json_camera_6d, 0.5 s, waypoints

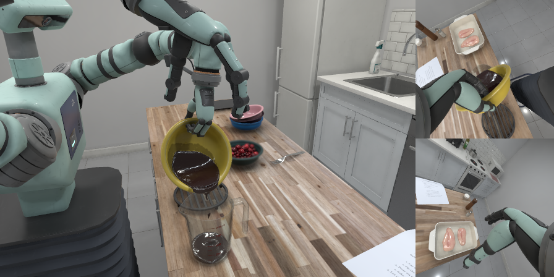R -6 -45 330, 4 91 41, 82 20 -53, 81, tips 13 -10 103, 18 89 104, 3 90 105. L -44 -19 675, -44 58 68, -41 -81 43, 2, tips 8 -19 106, 17 -33 91, 4 -35 89. Camera 561, -4 -91 -41
{"right": {"position": [-0.006, -0.045, 0.330], "rotation": [0.565, -0.360, 0.742, 0.824, 0.202, -0.529], "gripper": 0.081, "thumb": [0.013, -0.010, 0.103], "index": [0.018, 0.089, 0.104], "middle": [0.003, 0.090, 0.105]}, "left": {"position": [-0.044, -0.019, 0.675], "rotation": [-0.800, 0.087, -0.594, -0.405, -0.808, 0.428], "gripper": 0.002, "thumb": [0.008, -0.019, 0.106], "index": [0.017, -0.033, 0.091], "middle": [0.004, -0.035, 0.089]}}

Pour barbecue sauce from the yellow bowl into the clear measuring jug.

{"right": {"position": [-0.006, -0.046, 0.330], "rotation": [0.565, -0.360, 0.742, 0.824, 0.202, -0.529], "gripper": 0.081, "thumb": [0.013, -0.010, 0.103], "index": [0.018, 0.089, 0.104], "middle": [0.003, 0.090, 0.105]}, "left": {"position": [-0.042, -0.021, 0.670], "rotation": [-0.797, 0.091, -0.597, -0.397, -0.824, 0.405], "gripper": 0.000, "thumb": [0.011, -0.054, 0.094], "index": [0.018, -0.022, 0.081], "middle": [0.003, -0.025, 0.081]}}
